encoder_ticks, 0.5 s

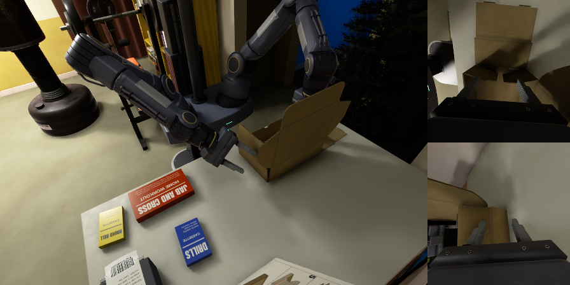R joints 27 32 37 113 31 10 -24, 522 -67 84, 49 65 -59, 4 -69 -72, 58. L joints 15 29 29 93 -36 70 -59, 476 207 83, -2 0 -100, 100 6 -2, 82. Torso joints 362. Base. Camera 905 -318 611, -67 26 -69, 44 89 -9
2353,2411,2465,3334,2403,2165,1772,58,2218,2381,2382,3111,1643,2847,1376,82,362,0,0,2048

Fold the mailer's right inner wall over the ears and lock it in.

1925,2377,2105,3315,2344,2145,1942,56,2224,2394,2376,3123,1638,2827,1380,84,361,0,0,2048
